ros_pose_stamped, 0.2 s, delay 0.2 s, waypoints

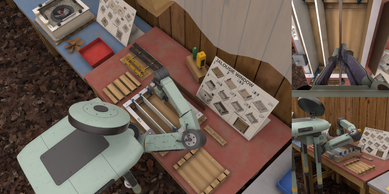R 537 85 133, 0 0 -100, 100 0 0, 4. Base. Camera 57 -599 1520, 25 47 -85, 77 -63 -12
pose: {position: {x: 0.5368, y: 0.0845, z: 0.1328}, orientation: {x: 0.706, y: 0.708, z: 0.000, w: 0.000}}
gripper: {position: 0.0042}
base: {forward: 0.0000, left: 0.0000, turn_left: 0.000}

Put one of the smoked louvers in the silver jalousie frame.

pose: {position: {x: 0.5367, y: 0.0846, z: 0.1281}, orientation: {x: 0.708, y: 0.706, z: 0.002, w: -0.002}}
gripper: {position: 0.0000}
base: {forward: 0.0002, left: 0.0006, turn_left: 0.000}
